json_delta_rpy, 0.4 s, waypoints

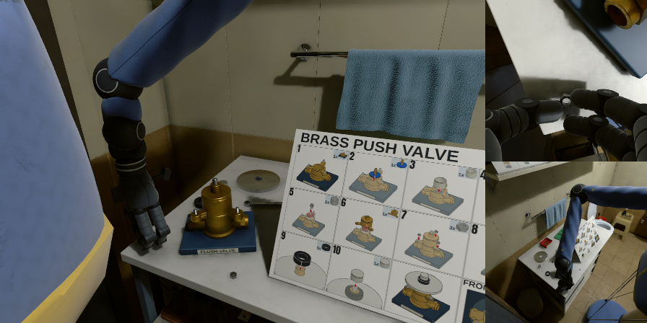R 520 157 821, 0 0 -100, -44 -90 0, 3, tips 0 -15 159, 15 14 161, -15 8 159. Camera 69 -281 1276, 84 36 -42, 37 -93 -4

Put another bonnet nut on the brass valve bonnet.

{"arm": {"position": {"x": 14.4, "y": -31.7, "z": 70.5}, "rotation": {"roll": -0.4, "pitch": 0.2, "yaw": -4.1}, "grip": 0.00, "thumb": {"thumb_x": 0.0, "thumb_y": 3.8, "thumb_z": -2.0}, "index": {"index_x": 0.0, "index_y": -4.7, "index_z": -2.5}, "middle": {"middle_x": 0.0, "middle_y": -0.1, "middle_z": 0.1}}}
